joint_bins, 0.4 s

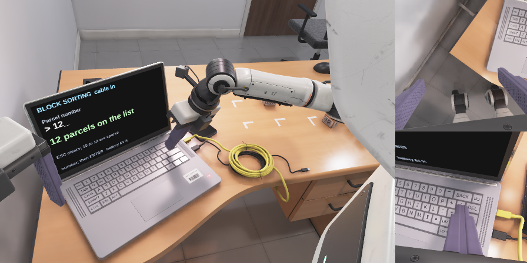R joints 33 62 -36 108 -117 75 -129, 505 -332 800, 37 13 -92, -26 -94 -23, 0. L joints 98 18 -86 80 -83 98 -118, 504 67 957, 0 0 -100, 0 -100 0, 128. Torso joints 302. Camera 220 118 1360, 31 -66 -69, -86 -51 10

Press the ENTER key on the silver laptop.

125 127 126 127 125 124 128 0 128 128 128 128 128 128 128 255 128
